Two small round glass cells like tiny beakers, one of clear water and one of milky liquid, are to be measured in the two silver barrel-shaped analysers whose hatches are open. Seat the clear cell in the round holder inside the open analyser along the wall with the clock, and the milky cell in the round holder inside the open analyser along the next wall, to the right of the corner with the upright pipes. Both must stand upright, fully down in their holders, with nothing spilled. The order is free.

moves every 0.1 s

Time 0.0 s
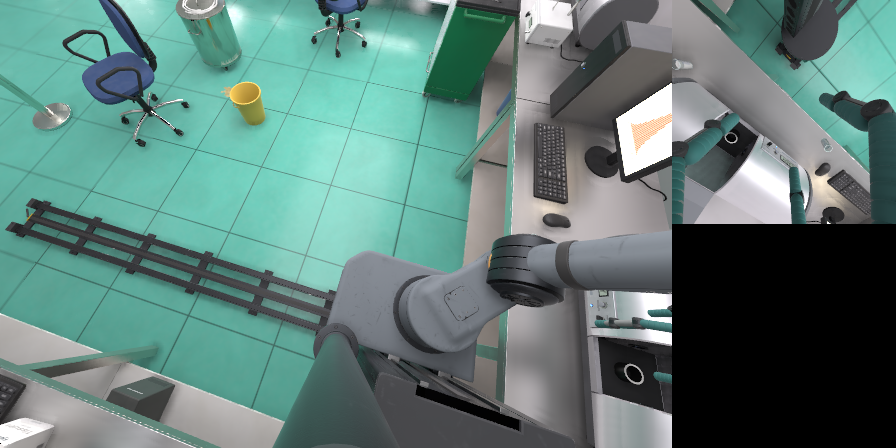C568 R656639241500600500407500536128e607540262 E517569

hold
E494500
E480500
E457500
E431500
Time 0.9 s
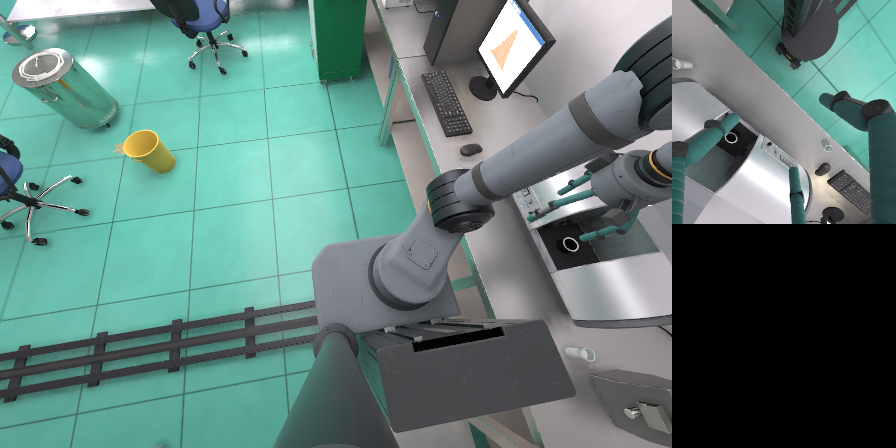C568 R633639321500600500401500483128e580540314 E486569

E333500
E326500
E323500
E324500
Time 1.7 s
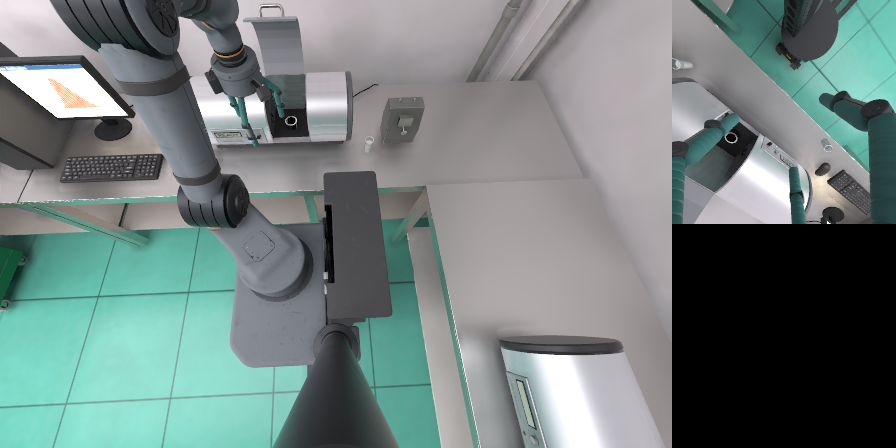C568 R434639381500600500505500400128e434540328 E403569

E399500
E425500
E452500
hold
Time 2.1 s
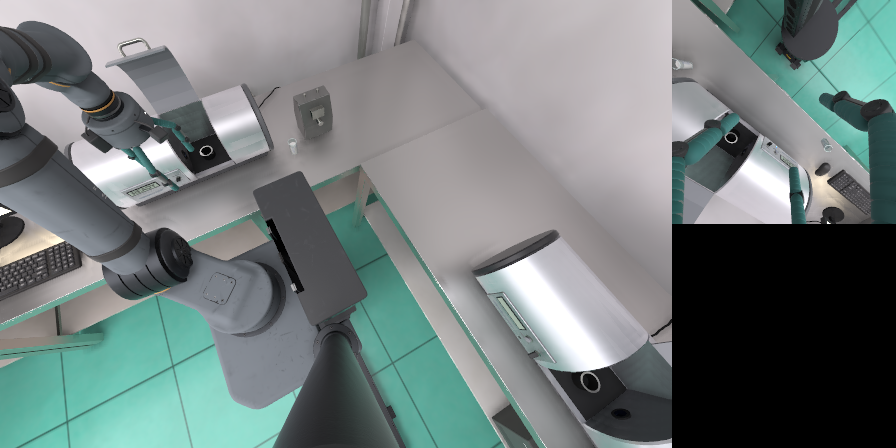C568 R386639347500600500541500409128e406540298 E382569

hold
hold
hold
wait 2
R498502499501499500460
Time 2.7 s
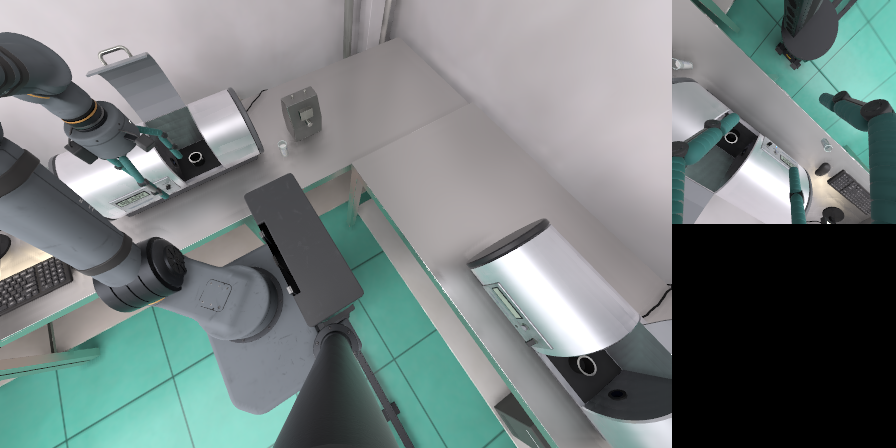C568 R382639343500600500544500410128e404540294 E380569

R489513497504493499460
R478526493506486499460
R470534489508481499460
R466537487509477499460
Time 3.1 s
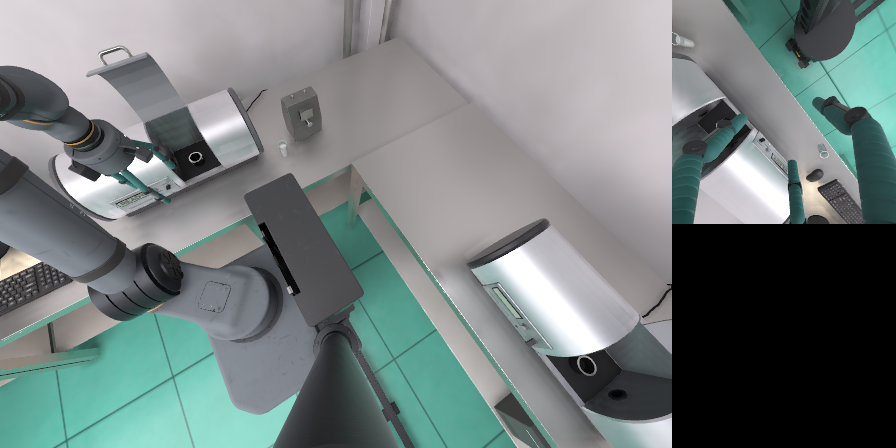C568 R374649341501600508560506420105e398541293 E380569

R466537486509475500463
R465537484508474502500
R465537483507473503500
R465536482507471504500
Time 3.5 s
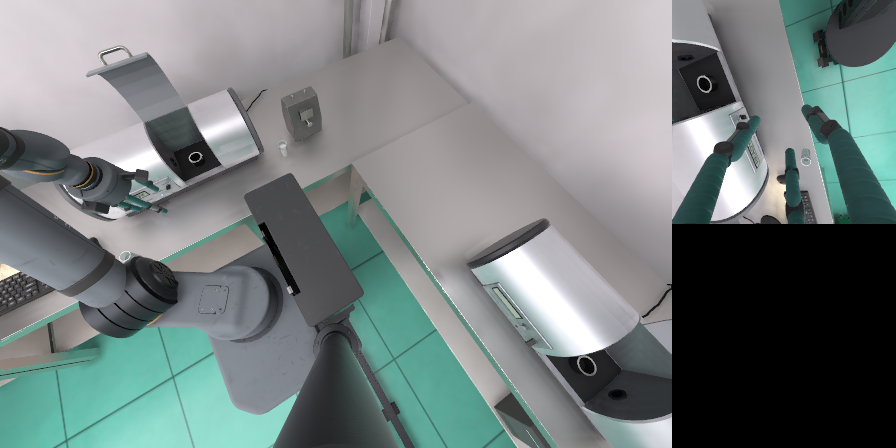C568 R359665335495598519585514450069e387547292 E380569

R465535481507470506500
R464534480507470507500
R464534478508469508500
R464535476509467509500
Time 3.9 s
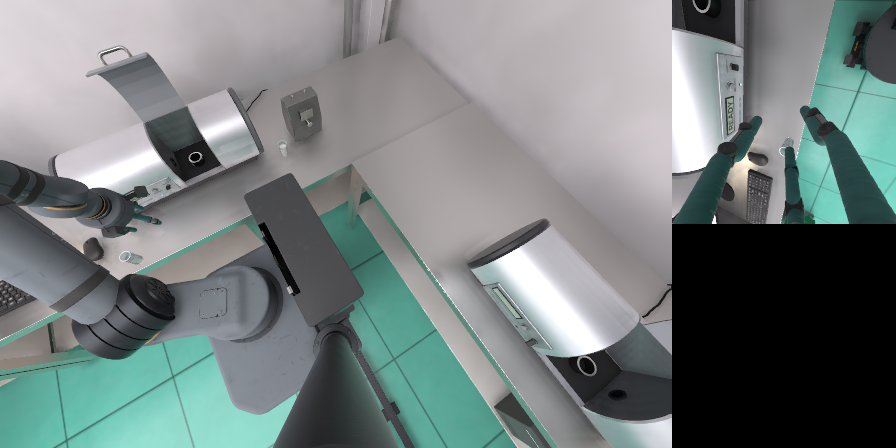C568 R343681326477595523597525494068e378557290 E380569

R465534476510467511500
R465533478511467513500
R466532479512468514500
R466532478513470515500
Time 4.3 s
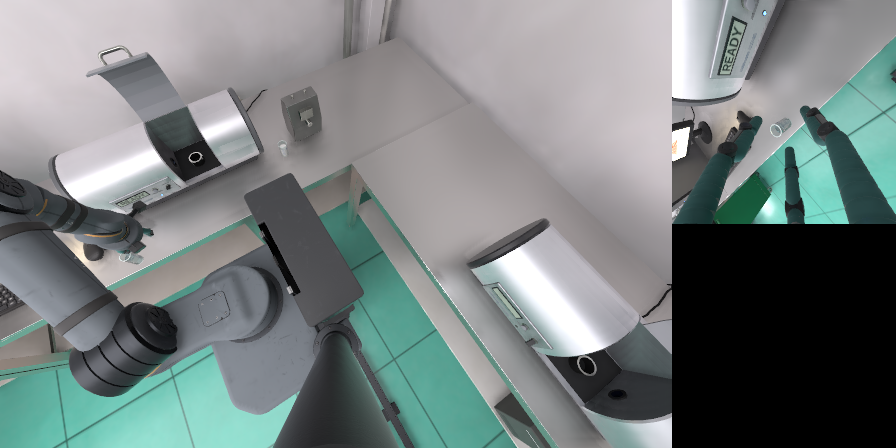C568 R328695317451585519581538544068e374576291 E380569

R470530480514474515500
R474526484513478515500
R478524488512482514500
R482522492511486513500
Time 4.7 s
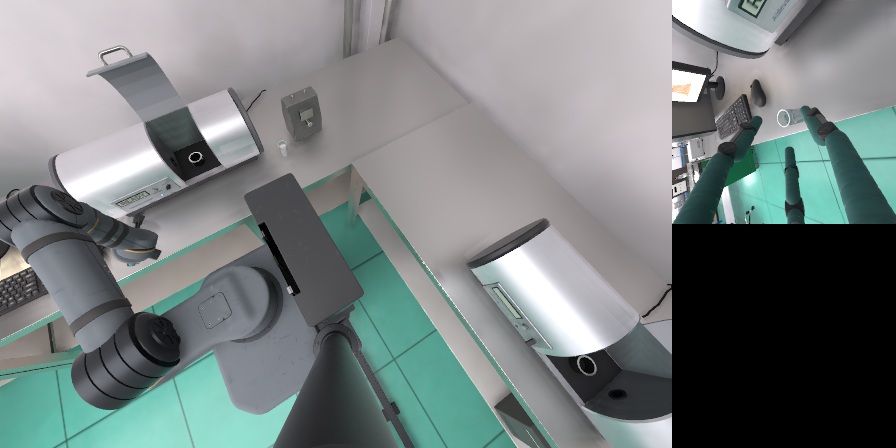C568 R316707309429569513552540575068e373598294 E380569

R489513495507492508500
R497504498
R500500500
hold
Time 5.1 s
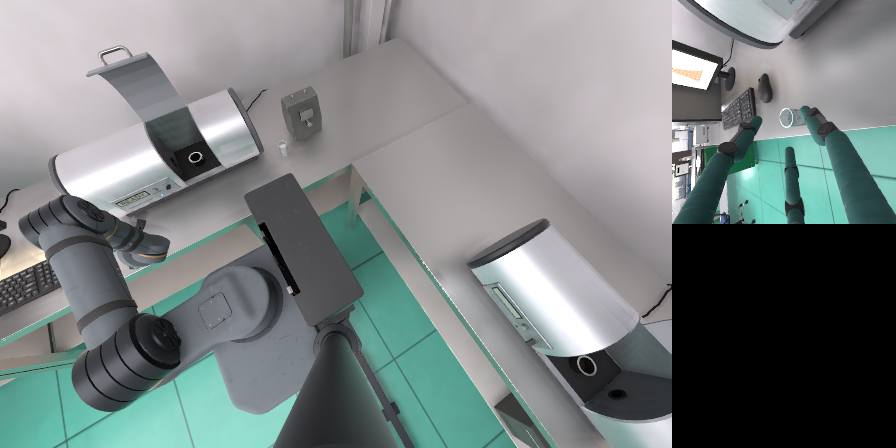C568 R313711308423563512544538581068e374605294 E380569

R498502500
R490510500
R481518500
R478520501499500500500
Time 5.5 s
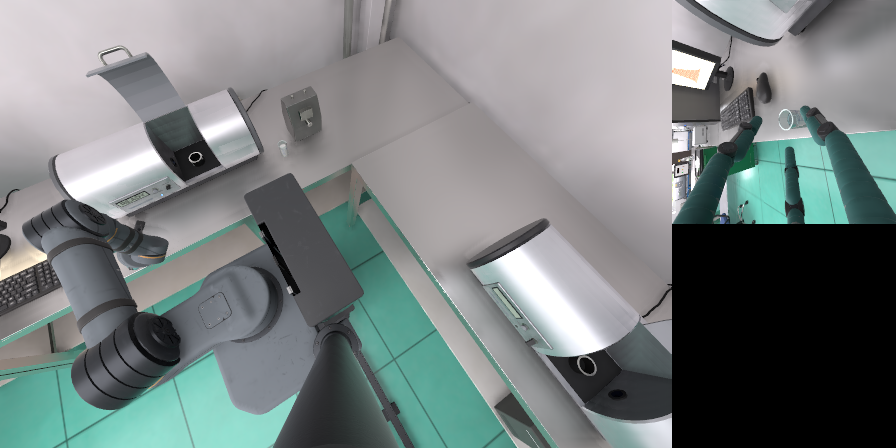C568 R309715308423563512544539581068e371610293 E380569

R479519502
R482516502
R485512502
R488509501
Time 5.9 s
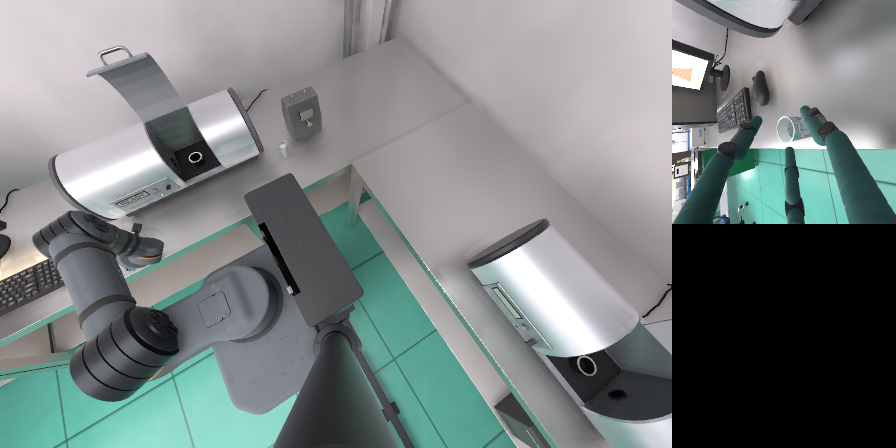C568 R301722309423563511544540581068e366618292 E380569

R492507501500501500472
R495503501
R498502501
hold
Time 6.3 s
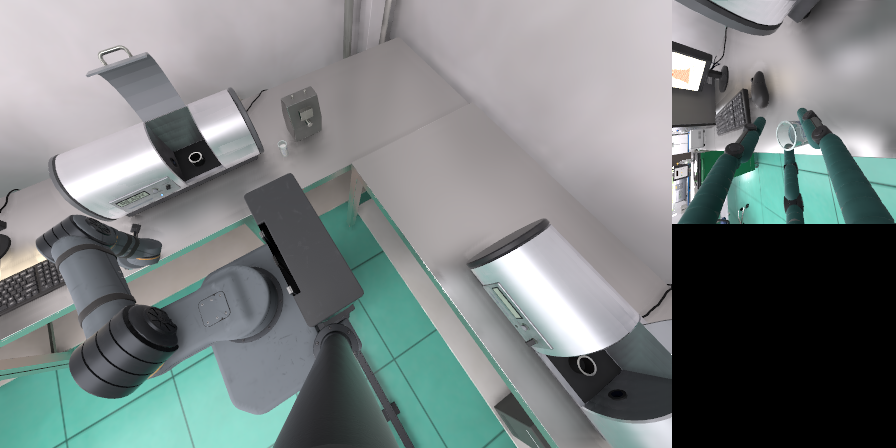C568 R298724309423563511544540580053e365620291 E380569

R500500500
hold
hold
R509493509500502500492
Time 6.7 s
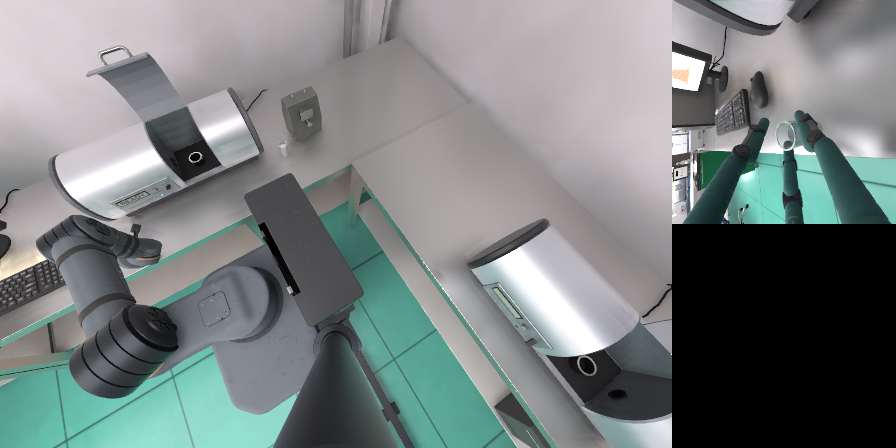C568 R298724309423563512545540580046e365620291 E380569

R518485520500505500500
R527480528500508500500
R532478532500509500500
R534478535500510500500
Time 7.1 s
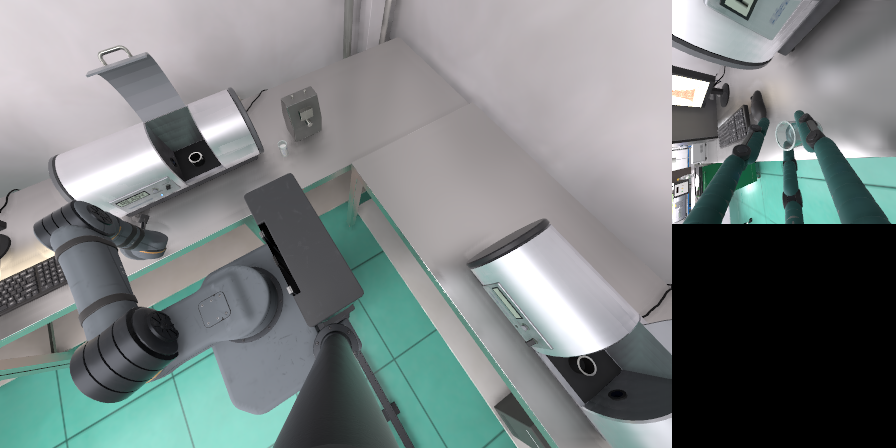C568 R309717320425563520553539575046e372612296 E380569

R535479536500511500500
R535480536500511500500
R535480536500510500500
R535480536500510500500
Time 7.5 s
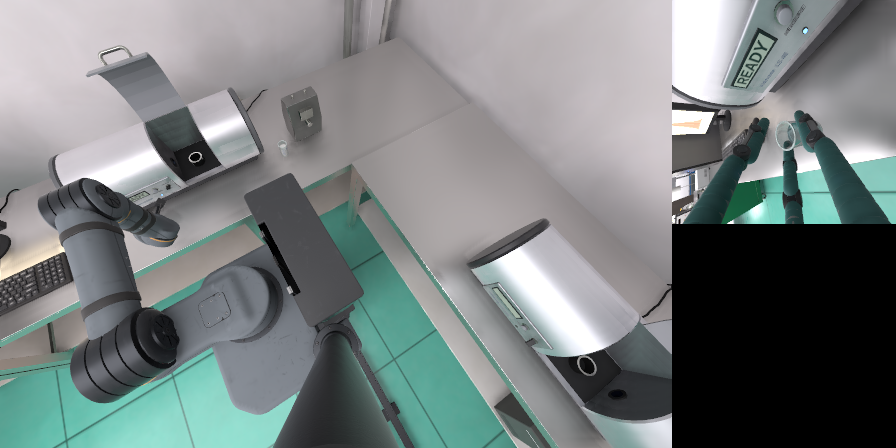C568 R324707335429563531564539566046e382602303 E380569

R535480537500511500500
R534481537500511500500
R534481538500511500500
R533481539500511501500
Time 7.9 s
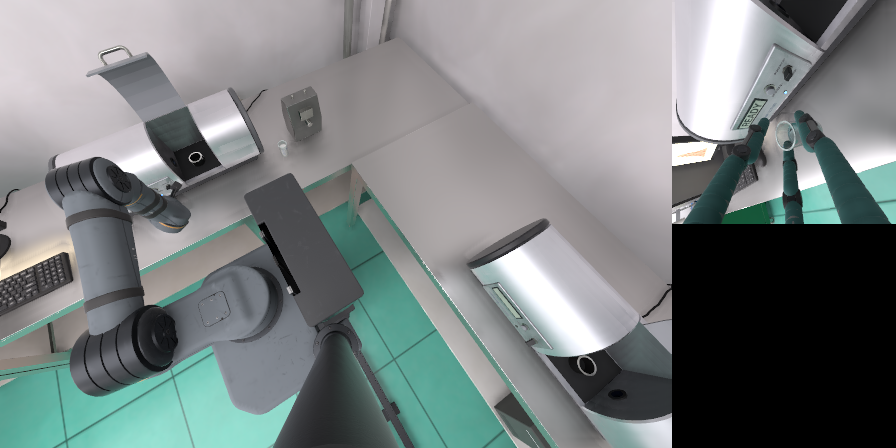C568 R340699351435563542574539555046e391594309 E380569

R532481540500511501500
R531482541500511500500
R530482542500511500500
R528482543500510500500e512484516
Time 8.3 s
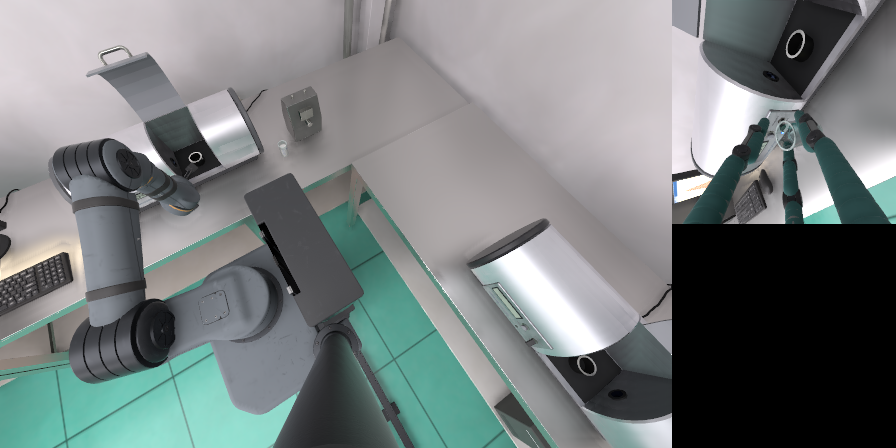C568 R354691369442563552582540542046e400588314 E380569

R525482544500510500500e509486517
R519484547500510500500
R512486547500510500500
R502489545500509500500
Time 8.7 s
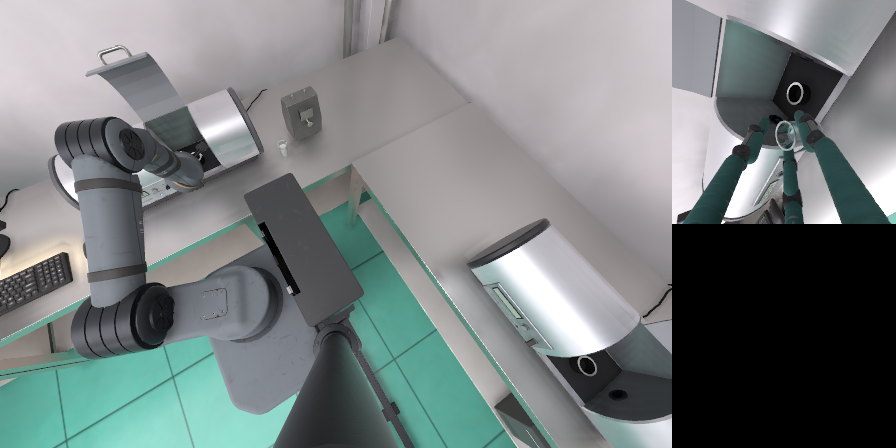C568 R362684388451563560587540529046e402583321 E380569

R492492543501509500500
R484496539501508500500
R480498533501507500500
R482499526501506500500
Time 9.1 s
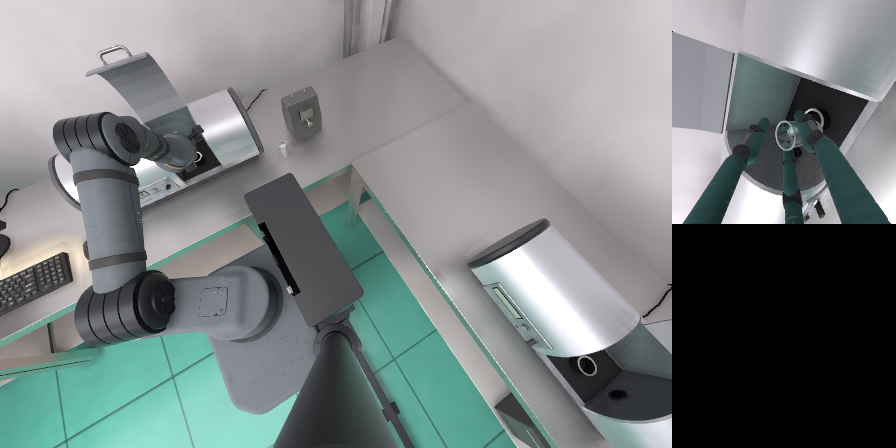C568 R357682406458563565590540519046e396586325 E380569

R486500519500504500500
R492499510
hold
R499499500501500500500
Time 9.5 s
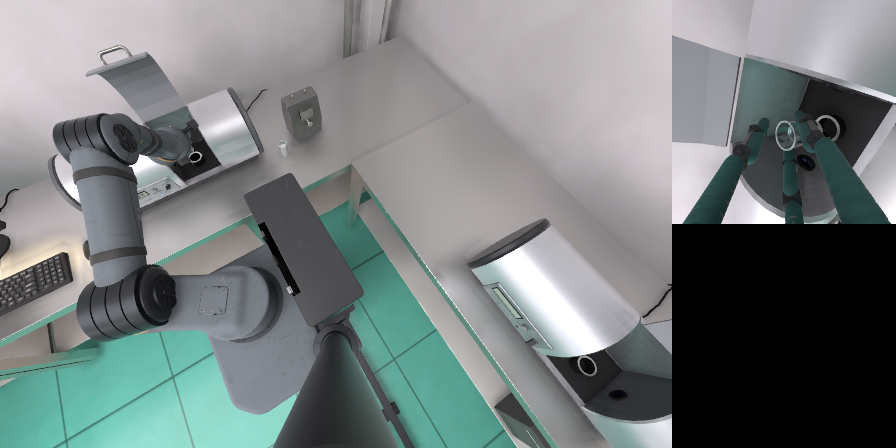C568 R354682411460563567590540516046e393588327 E380569

R499500499
hold
R501501500
R502507499
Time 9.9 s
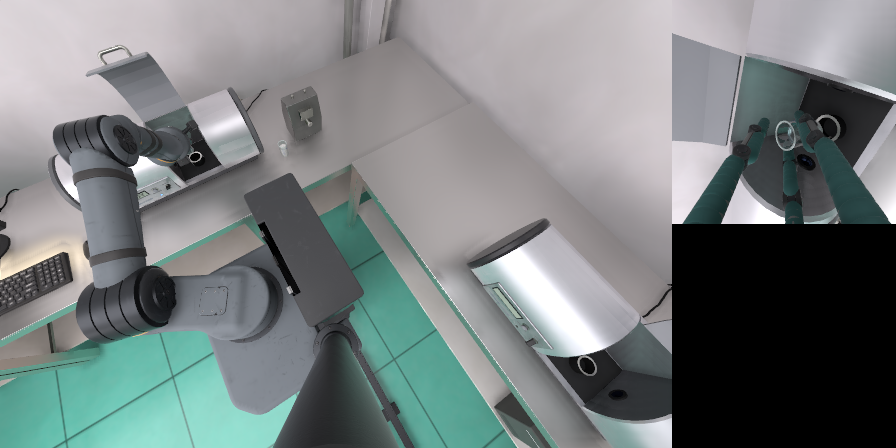C568 R354682411461563567590540516046e393589326 E380569

R503514498
R502515499
R501512499
R501510499
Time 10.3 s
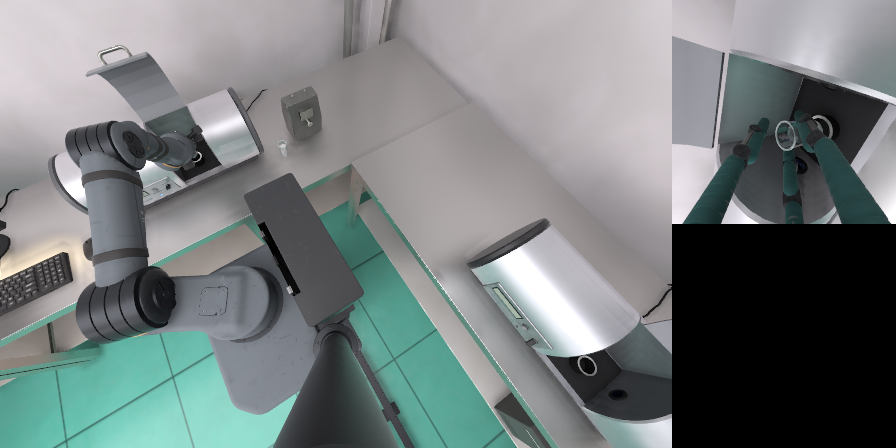C568 R354688411461563567590540516046e393594327 E380569

R500509500
R500511500
R500512500
R500513500
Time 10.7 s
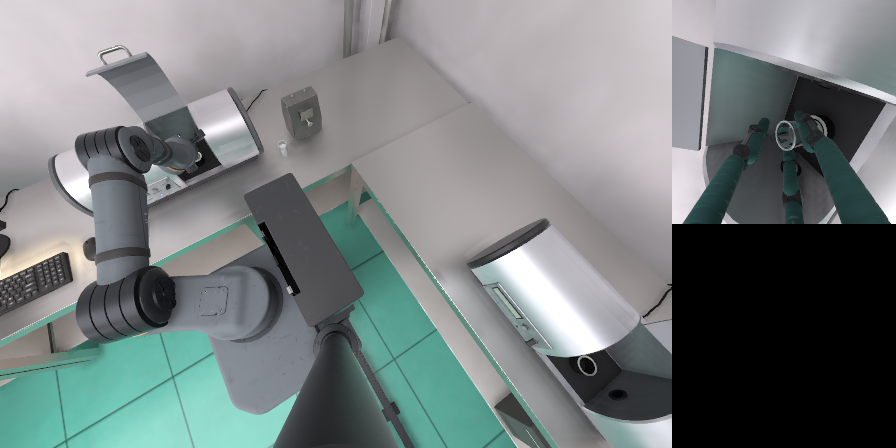C568 R354692411461563567590540516046e393598328 E380569

R500514500
R500513500
R500511500
R500507499
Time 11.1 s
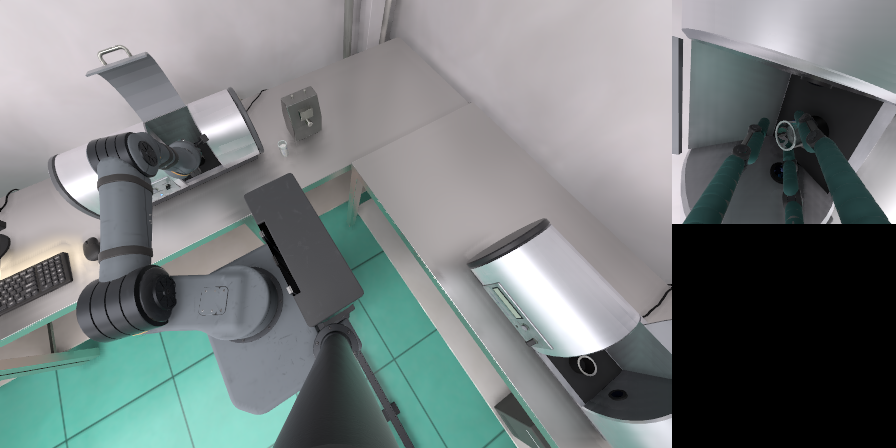C568 R354698411461563567590540516046e393603329 E380569

hold
hold
hold
R501502499499500500518
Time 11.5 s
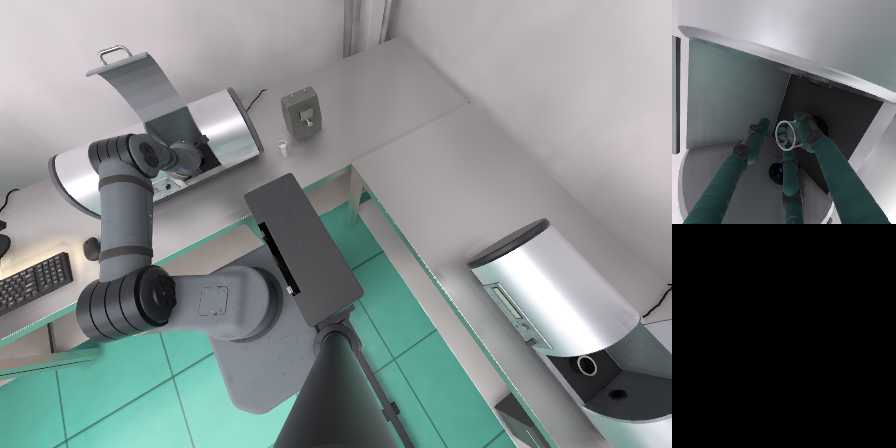C568 R354698411461563567590540516046e392603329 E380569

hold
hold
hold
hold
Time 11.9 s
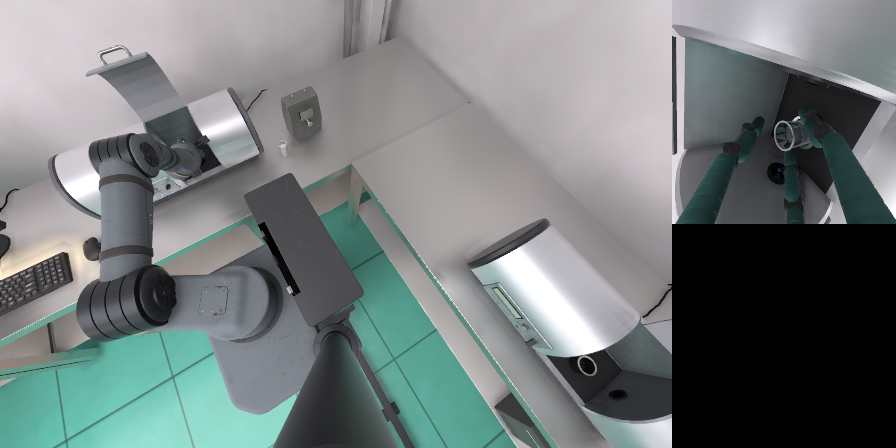C568 R355699410461563567590540516064e393603329 E380569

hold
R500498500
R503493495
R506488489
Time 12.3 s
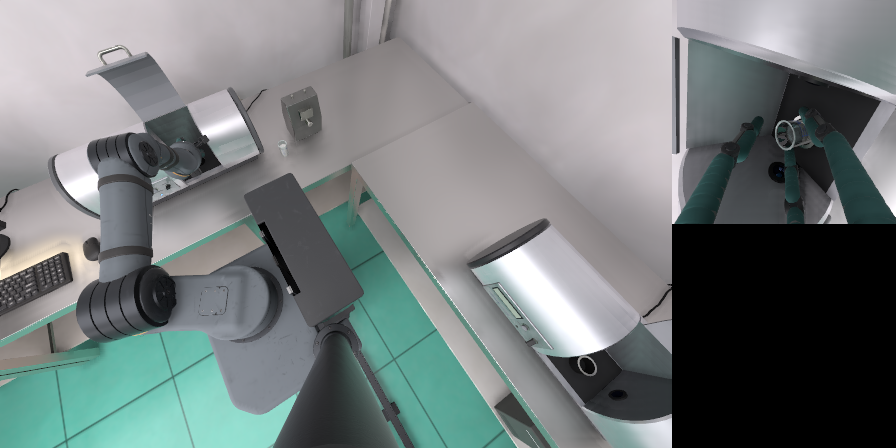C568 R355698410461563567590540516064e393602328 E380569

R510481484
R512476480
R514471476
R515469474
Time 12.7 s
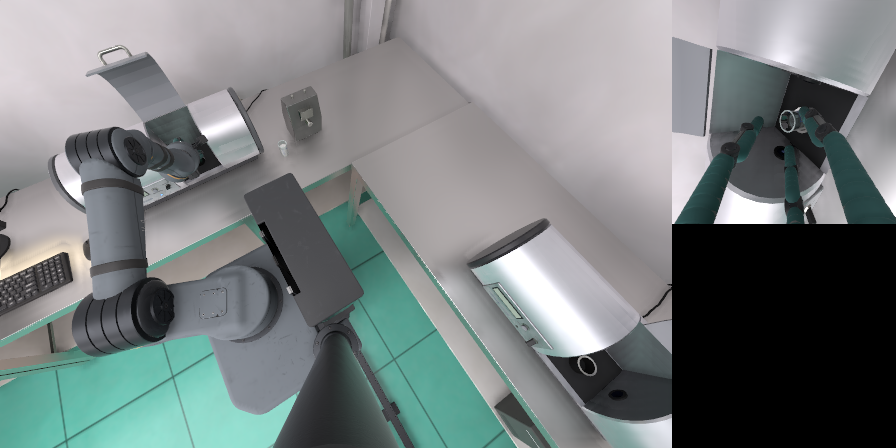C568 R360687401460563567590540516064e396590322 E380569

R515471475
R513475479
R508486488
R502496496
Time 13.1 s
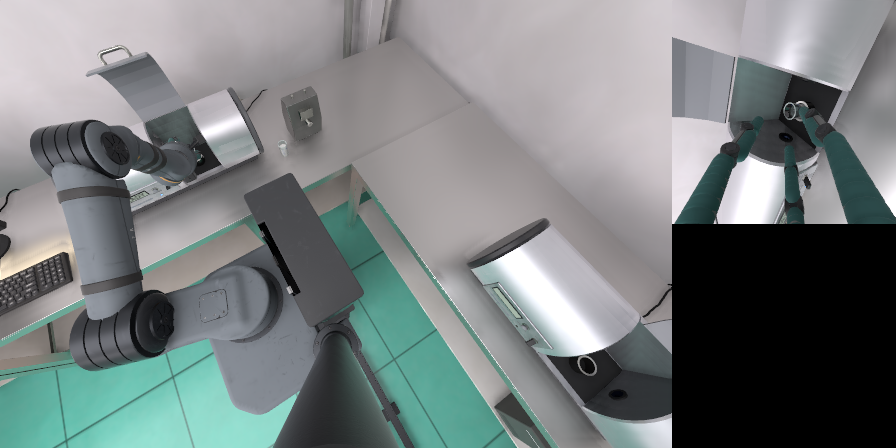C568 R365677392460563567590540516064e400579315 E380569

hold
hold
R518505501500502500504
R536510502500505500500
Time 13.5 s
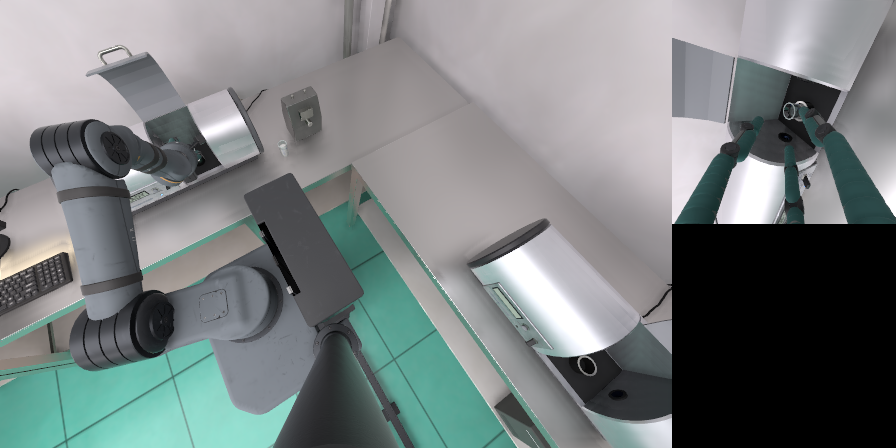C568 R368678392461563567591540515064e402579315 E380569

R547513504500506500500
R549513505501506500500
R551513507500507500500
R550512508500507499500
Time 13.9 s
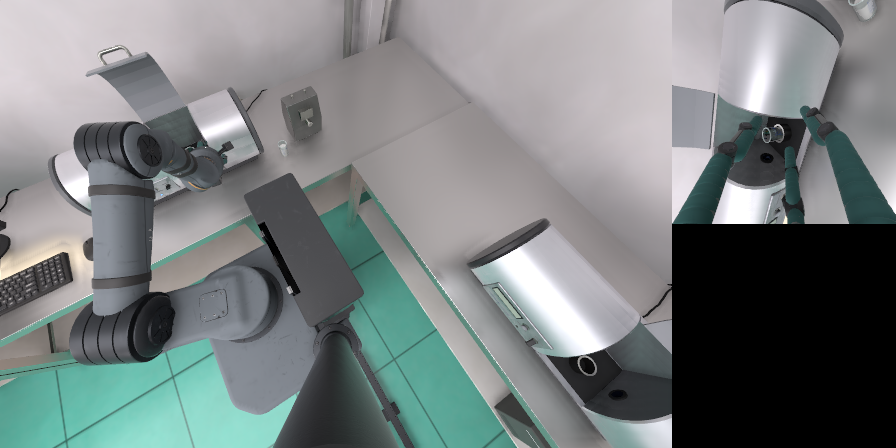C568 R389684394468563571592540506068e413583318 E380569

R550512511500507499500
R550513513500507500500e528511517
R549514515500506500500e529513517
R547516518500506500500
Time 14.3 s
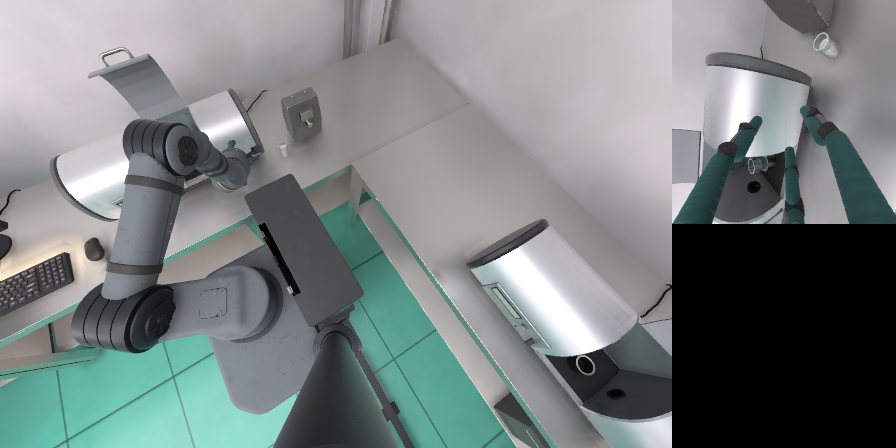C568 R410691399475563574592539497068e425589324 E380569

R545518520500507500500
R543519523500507500500
R539521526500506499500
R535523529500505499500
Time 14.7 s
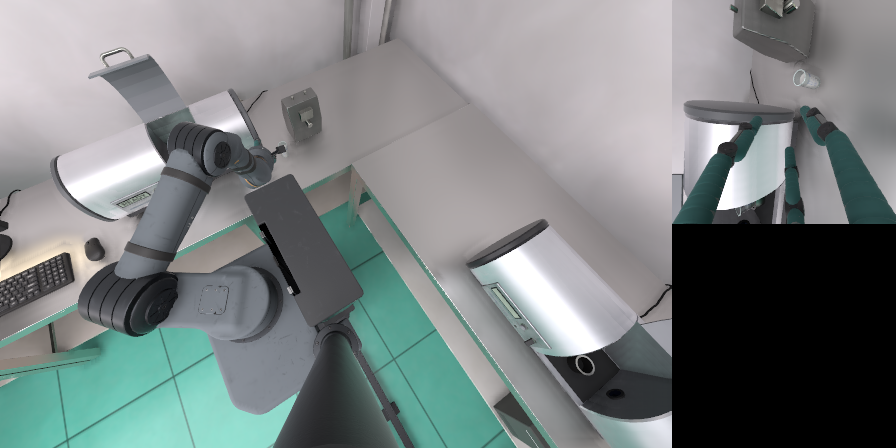C568 R429699409482563576591539489068e435598331 E380569

R529525532500505500500
R525527533500505500500
R517525530500504500500
R510520525501503500500
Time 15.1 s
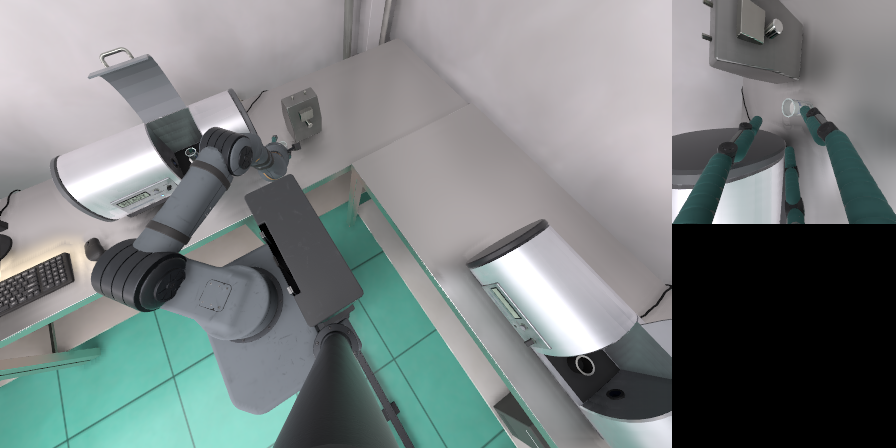C568 R440711422487563576590539483068e440612340 E380569

R505511514
R501503504
hold
hold
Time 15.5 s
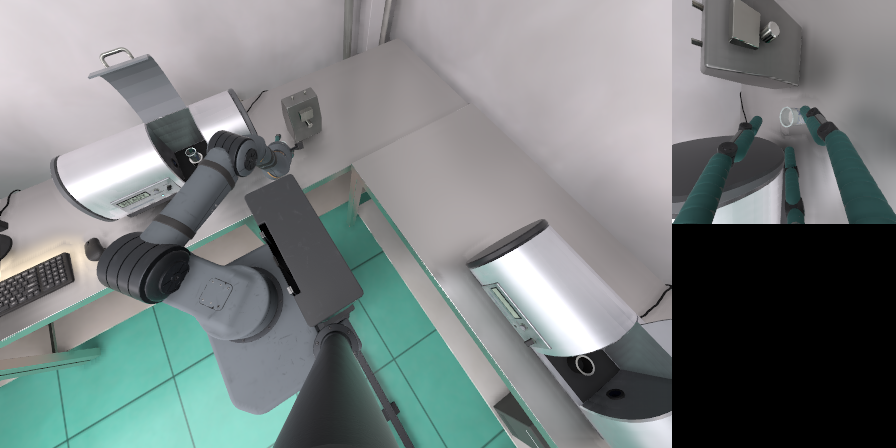C568 R442713426488562577590540482068e440616342 E380569

hold
hold
R498511512
R496521524500500499500
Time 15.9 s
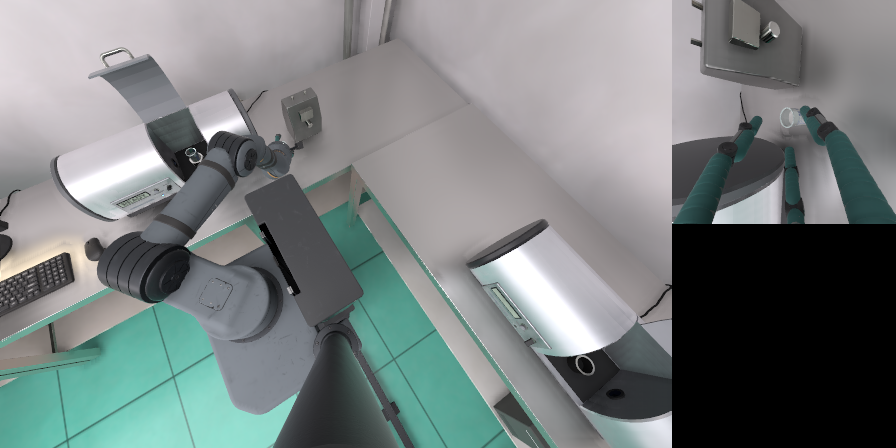C568 R441715429488562577590540482068e440618344 E380569

R495524526
R496519522
R497514516
R498510511500500500472
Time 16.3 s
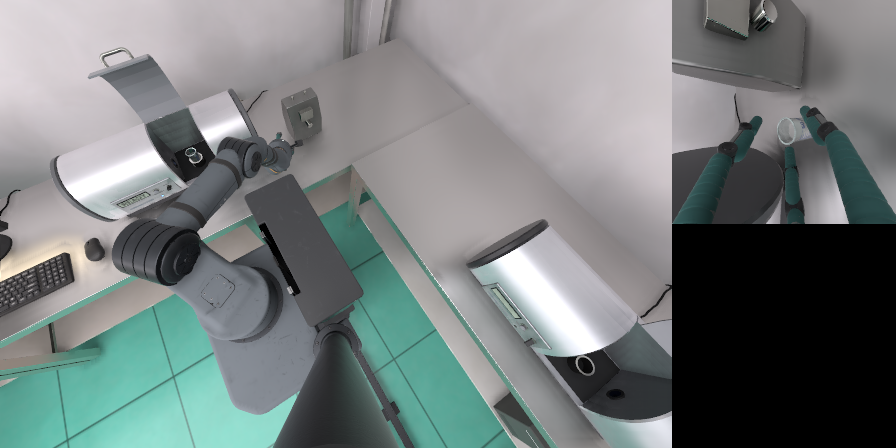C568 R440724438489563577590539482068e439629349 E380569

R498506507
hold
R500501500
hold
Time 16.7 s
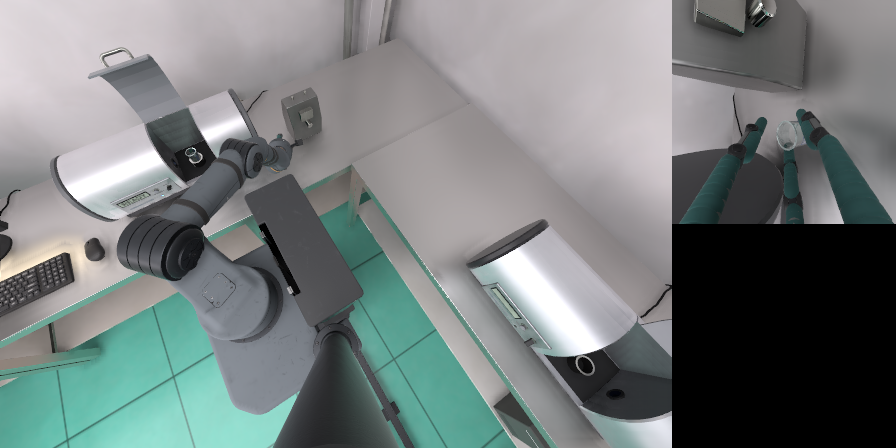C568 R440725440489563577590539482049e439631350 E380569

hold
R500500501
hold
R500500500500500500492
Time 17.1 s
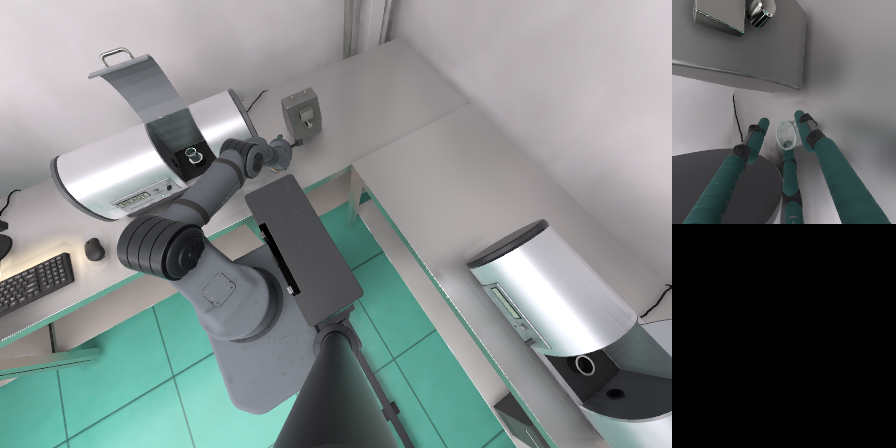C568 R440725440489563577590539482046e439631350 E380569

hold
hold
R506488492500501500500
R514476484500503500500
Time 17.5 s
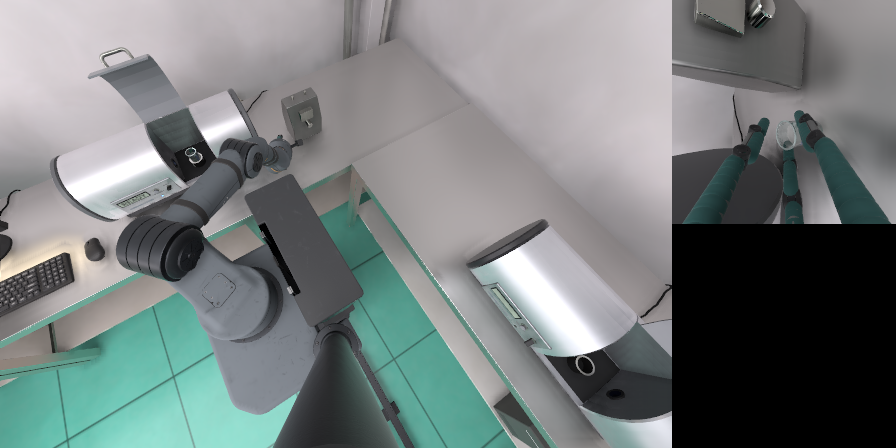C568 R440724438489563577590539481046e439629348 E380569

R520466478500503500500
R523461474500503500500
R525459473
R525459473499502500500
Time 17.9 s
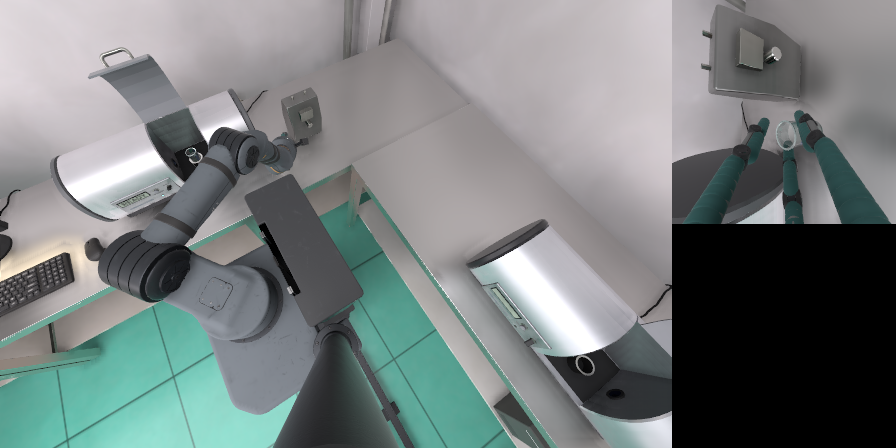C568 R450708428493563578589539477046e443611341 E380569

R525459473499502500500
R525458473500502500500
R525458472500502500500
R524459472500502500500
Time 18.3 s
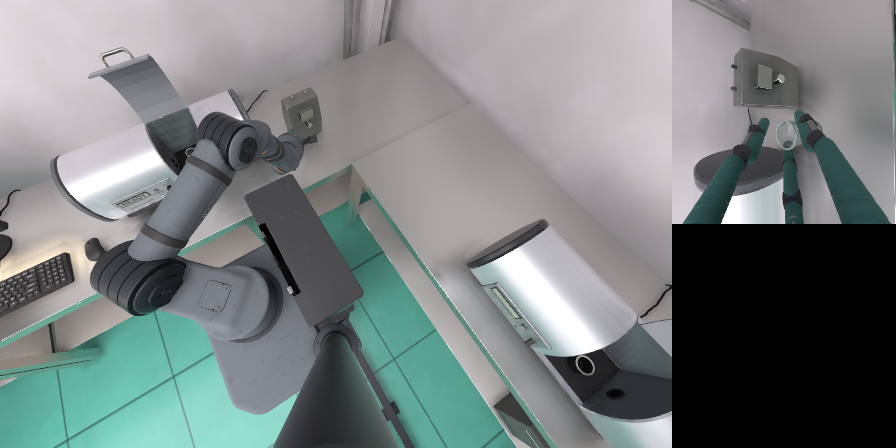C568 R460690416496563578589538474046e448593332 E380569

R525459472500502500500
R525459473500502500500
R525459473500502501500
R524460473
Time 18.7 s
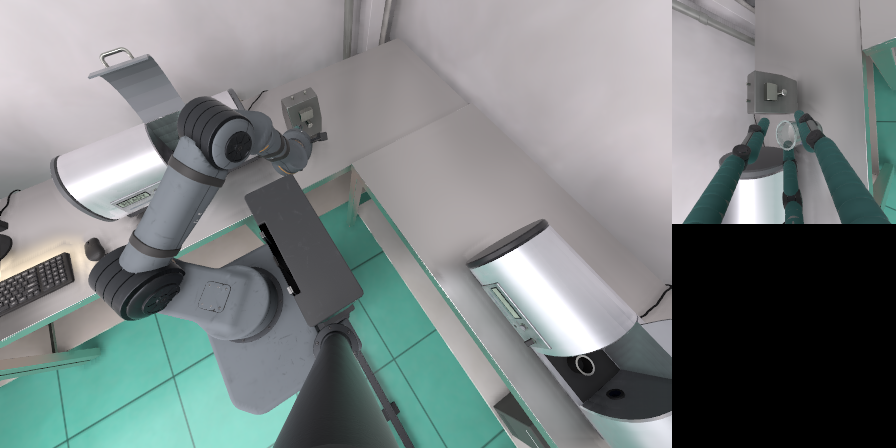C568 R471672403498563578588538471046e453576321 E380569

R521465476500501500500
R517472481e506475485
R510484490e504485493
Re502493499
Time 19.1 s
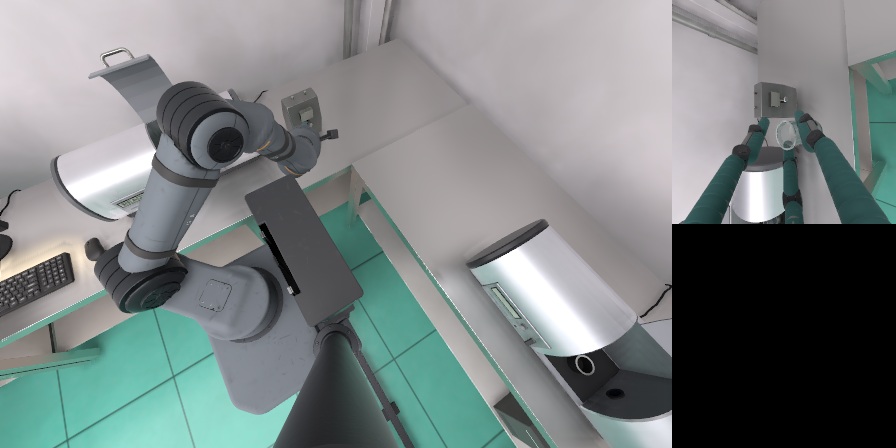C568 R478660395499563578587538470046e455565314 E380569

hold
hold
hold
hold
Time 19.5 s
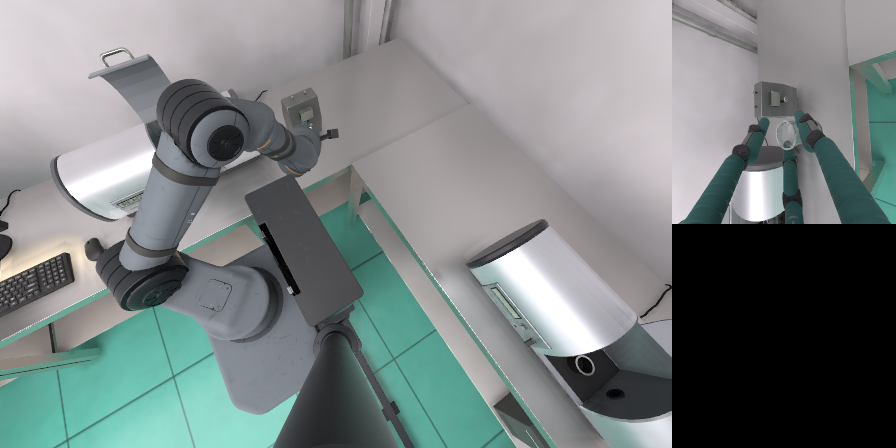C568 R478660395499563578587538470046e455565315 E380569

hold
hold
B500502497
B500507491
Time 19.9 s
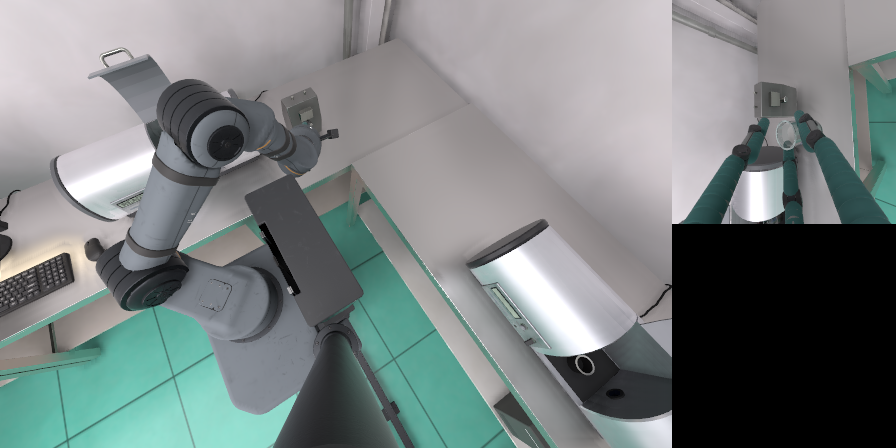C568 R478661395499563578587538470046e455565314 E380569

B500514484
B500521476
B499528467
B498535460
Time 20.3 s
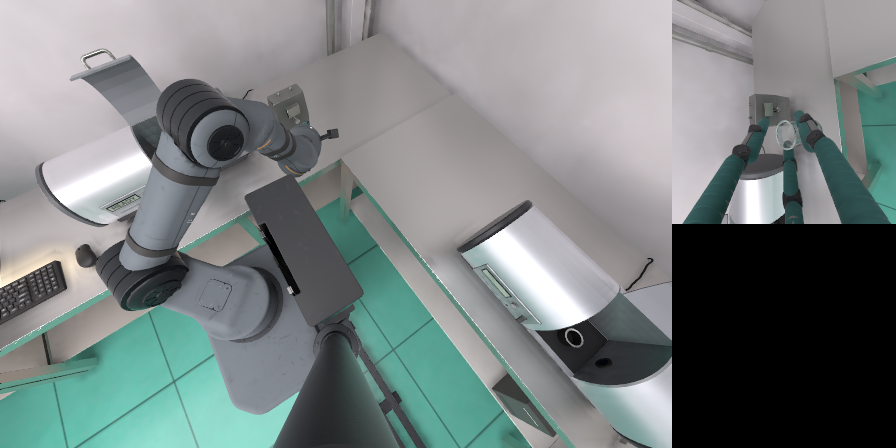C568 R478661395499563578587538470046e456565314 E380569

B497541454
B495546448
B493552442
B490556437
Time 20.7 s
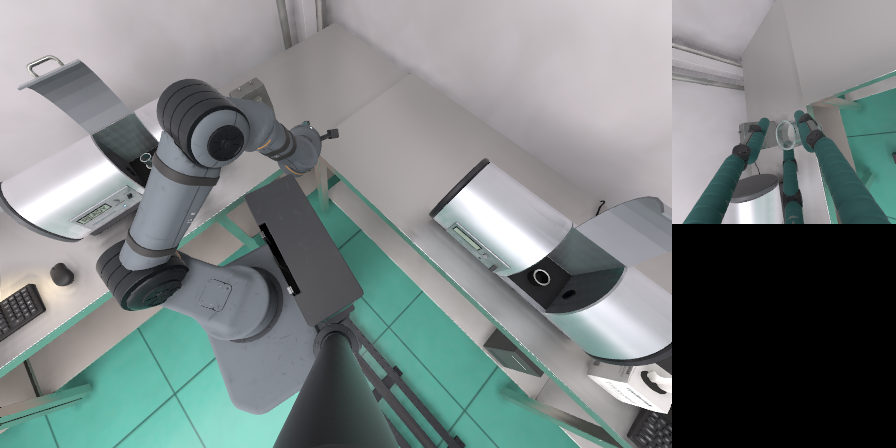C568 R478661395499563578587538470046e456565314 E380569

B486560433
B482563430
B477565428
B473565426
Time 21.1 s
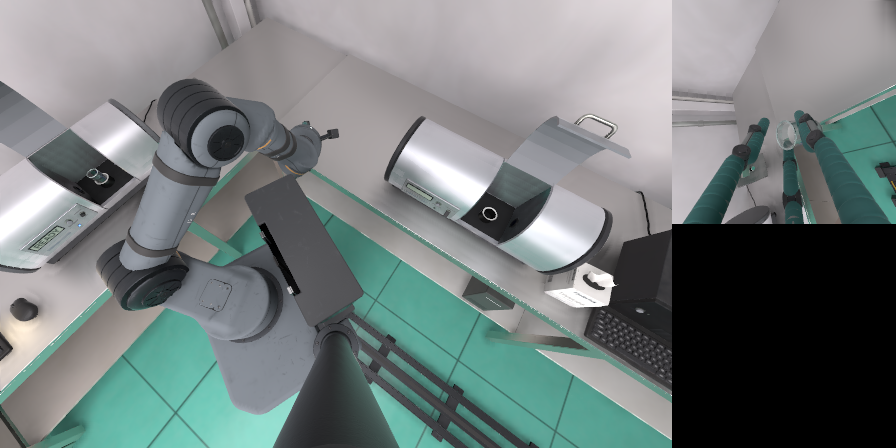C568 R478660395499563578587538470046e456565315 E380569

B470565425
R500500499500501500500 B466563425
B463559426
B461555428
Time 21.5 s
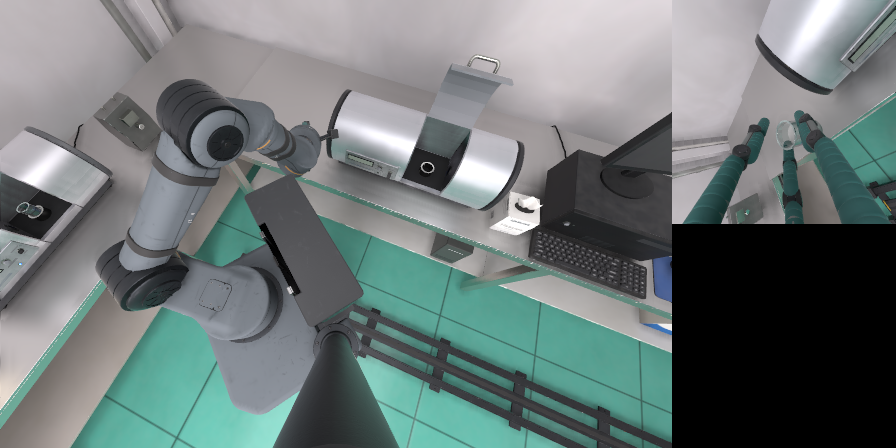C568 R478660395499563578587538470046e455565315 E380569

B460550432
B460546435
R500499500 B461540439
B463534443
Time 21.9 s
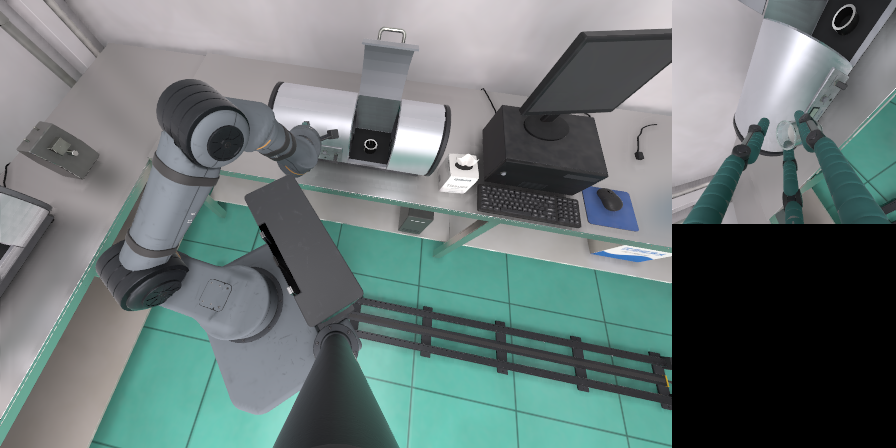C568 R478660395499563578587539470046e455565315 E380569

B466529449
B470524456
B474518463
B479514470
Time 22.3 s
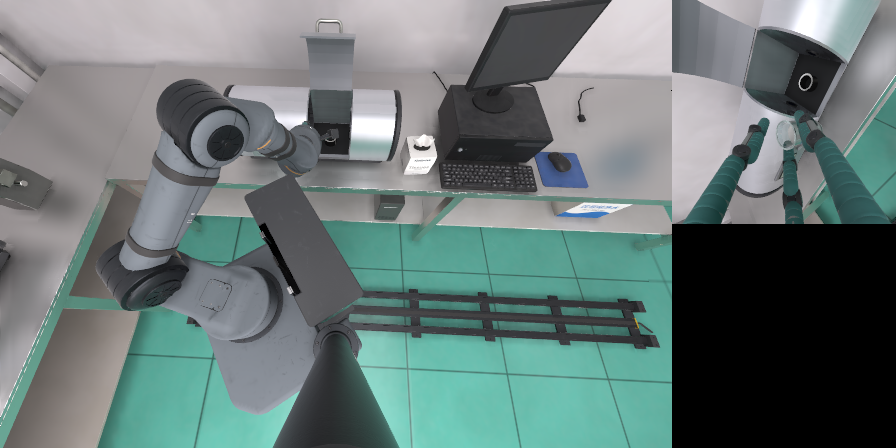C568 R478660395499563578587539470046e455565315 E380569

B484510478
B490506486
B496503493
hold
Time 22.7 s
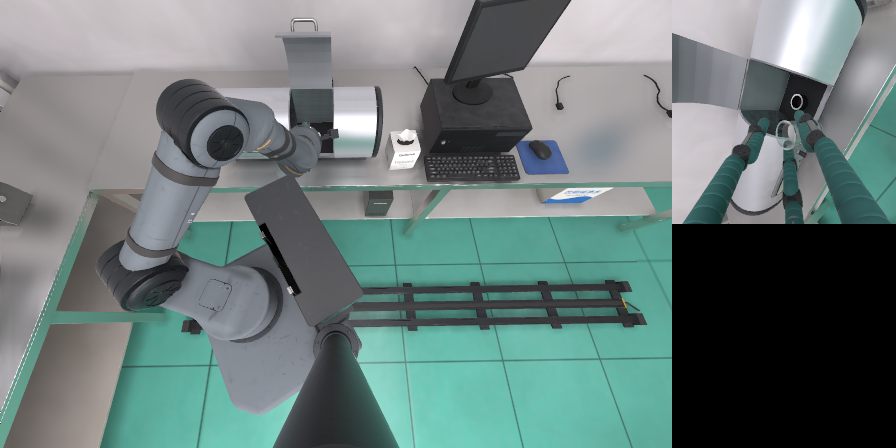C568 R478660395499563578587538470046e455565314 E380569

hold
hold
hold
R501505514
